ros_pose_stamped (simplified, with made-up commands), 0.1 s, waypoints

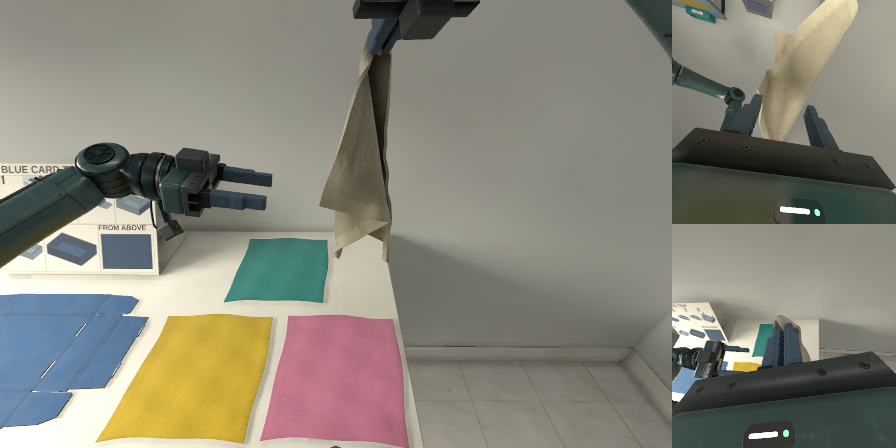R 512 -53 1342, 82 19 -54, 24 -97 1, 4. L 506 112 1150, 5 -98 -18, 100 5 0, 59. Base. Head 0 35. Camera 117 0 1364, 81 0 -58, 0 -100 0
right_pose: {position: {x: 0.5121, y: -0.0526, z: 1.3423}, orientation: {x: -0.872, y: -0.107, z: -0.475, w: 0.052}}
right_gripper: {position: 0.0037}
left_pose: {position: {x: 0.5061, y: 0.1124, z: 1.1499}, orientation: {x: 0.529, y: 0.556, z: -0.440, w: 0.466}}
left_gripper: {position: 0.0593}
base: {forward: 0.0000, left: 0.0000, turn_left: 0.000}
head: {pan: -0.001, tilt: 0.619}

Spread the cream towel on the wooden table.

right_pose: {position: {x: 0.5125, y: -0.0524, z: 1.3420}, orientation: {x: -0.874, y: -0.103, z: -0.472, w: 0.050}}
right_gripper: {position: 0.0001}
left_pose: {position: {x: 0.5059, y: 0.1132, z: 1.1494}, orientation: {x: 0.534, y: 0.562, z: -0.432, w: 0.462}}
base: {forward: -0.0001, left: 0.0001, turn_left: -0.001}
head: {pan: -0.011, tilt: 0.620}
